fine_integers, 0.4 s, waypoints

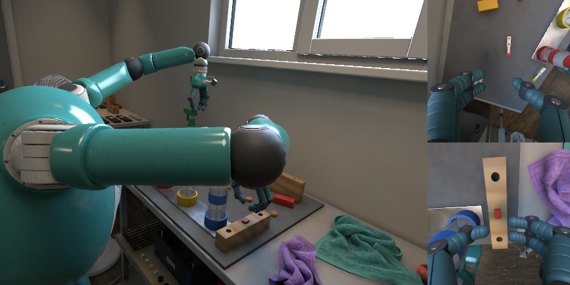R 484 -185 117, 0 0 -100, 26 -97 0, 25, tips 0 -22 129, 12 21 131, -12 20 130. L 520 320 307, 0 1 -100, -83 -56 0, 41, tips 0 29 145, 12 -29 147, -12 -29 146. Base. Camera 85 -706 510, 44 85 -31, 90 -43 8
48383,-18511,11694,31141,4069,-55,2492,0,-2156,12931,1152,2050,13053,-1151,2041,13040,52029,31982,30747,-27664,14730,95,4119,0,2950,14516,1152,-2899,14686,-1152,-2859,14645,0,0,0

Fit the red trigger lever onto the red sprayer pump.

48383,-18511,10837,31140,4069,-48,2405,0,-2016,12933,1152,1906,13049,-1152,1897,13036,52016,31915,30777,-27659,14736,82,4168,0,2980,14522,1152,-2959,14677,-1152,-2869,14639,-5,0,-3
